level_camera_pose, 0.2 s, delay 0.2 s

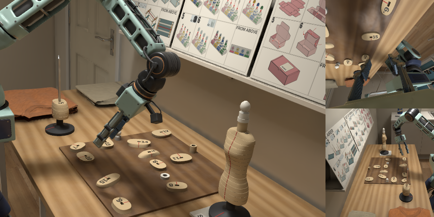R -126 465 1051, -52 83 22, -39 -1 -92, 62. Base. Camera 634, 2 33 94, 100 -7 0
R468616513448583522461499408062 B500500500

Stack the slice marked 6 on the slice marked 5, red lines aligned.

R480630493463582544424500435062
